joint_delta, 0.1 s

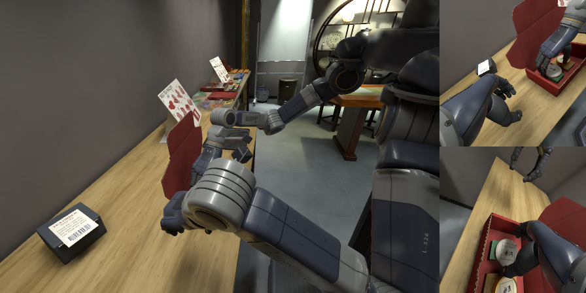R joints 5 51 -55 78 53 -72 -18, 492 98 869, 0 0 -100, 33 94 0, 81, tips 15 -1 124, 21 94 125, 4 94 125, -13 95 122, -27 93 108. L joints 70 48 -50 100 69 -93 -7, 462 306 952, -8 -24 -97, -94 33 0, 38, tips 15 -20 124, 21 -73 125, 4 -74 126, -13 -74 122, -27 -76 109. Torso joints 550. Base. Camera 334 584 1317, 21 -84 -49, -97 -22 -4

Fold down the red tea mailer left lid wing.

R494526497546468469613480t500512500i500487500m500488500r500489500l499487502 L485501506476501512512500t500500500i500500500m500500499r500501500l500500500 T501
